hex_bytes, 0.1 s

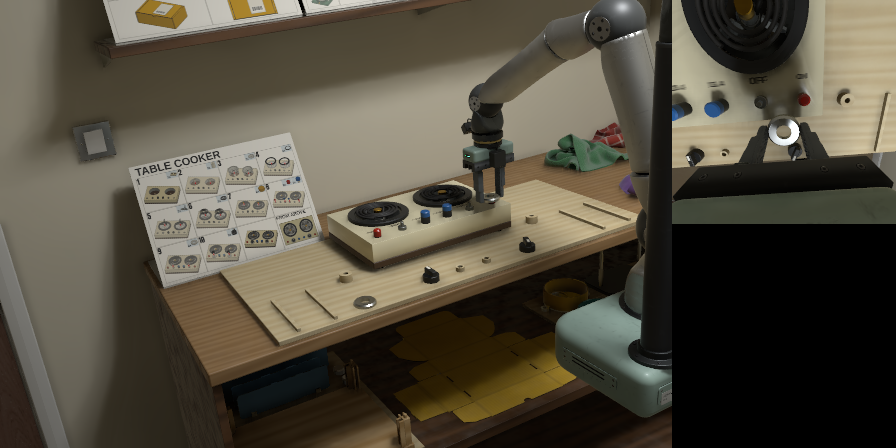R 298 568 1547, 0 100 0, 90 -1 43, 46. Base. Camera 690, -4 36 93, 99 11 0

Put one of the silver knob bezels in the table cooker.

8827917D4800800800AD1800800800
